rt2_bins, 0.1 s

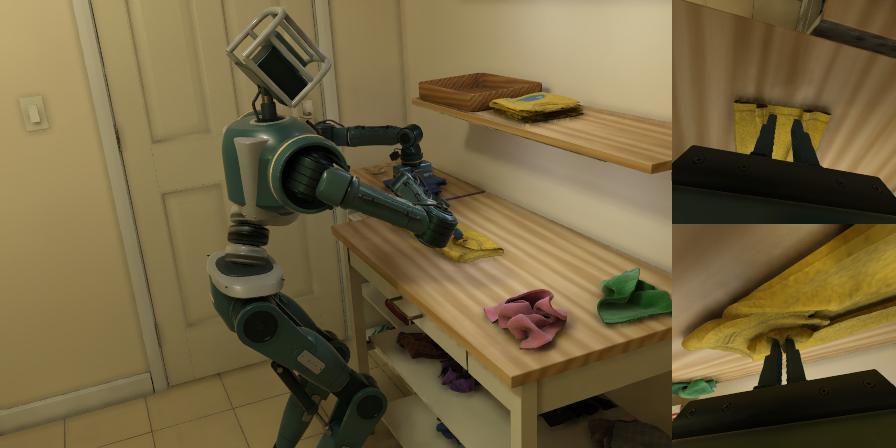R 501 -74 818, 63 -22 -74, 31 95 -1, 8. L 496 181 844, 1 1 -100, 100 -1 1, 22. Base. Camera -390 -1686 1524, 30 89 -33, 93 -35 -9

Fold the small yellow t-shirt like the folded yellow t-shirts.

0 127 129 128 128 128 128 212 128 128 128 128 128 128 205 128 128 128
